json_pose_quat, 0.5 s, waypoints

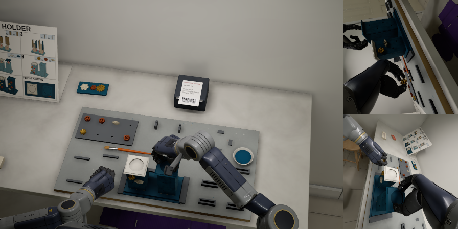R 509 -50 186, 0 0 -100, 50 87 0, 42, tips 15 19 125, 24 75 125, 6 75 125, -10 40 66, -21 39 59. L 489 179 82, 76 41 -50, -47 88 0, 14, tips 15 -32 124, 24 -62 126, 6 -61 125, -10 -40 59, -21 -38 54. Base. Camera -311 -239 1621, 57 12 -81, 18 -98 -2
{"right": {"position": [0.509, -0.050, 0.186], "rotation": [0.001, 0.260, 0.966, 0.001], "gripper": 0.042, "thumb": [0.015, 0.019, 0.125], "index": [0.024, 0.075, 0.125], "middle": [0.006, 0.075, 0.125], "ring": [-0.010, 0.040, 0.066], "little": [-0.021, 0.039, 0.059]}, "left": {"position": [0.489, 0.179, 0.082], "rotation": [0.483, -0.209, 0.841, 0.122], "gripper": 0.014, "thumb": [0.015, -0.032, 0.124], "index": [0.024, -0.062, 0.126], "middle": [0.006, -0.061, 0.125], "ring": [-0.010, -0.040, 0.059], "little": [-0.021, -0.038, 0.054]}, "base": [0.000, 0.000, 0.000]}

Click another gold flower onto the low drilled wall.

{"right": {"position": [0.508, -0.052, 0.176], "rotation": [-0.001, 0.261, 0.965, -0.001], "gripper": 0.047, "thumb": [0.016, 0.014, 0.125], "index": [0.024, 0.076, 0.126], "middle": [0.007, 0.075, 0.126]}, "left": {"position": [0.455, 0.139, 0.080], "rotation": [0.573, -0.047, 0.805, 0.146], "gripper": 0.000, "thumb": [0.016, -0.041, 0.122], "index": [0.023, -0.058, 0.125], "middle": [0.006, -0.056, 0.123], "ring": [-0.010, -0.040, 0.058]}}
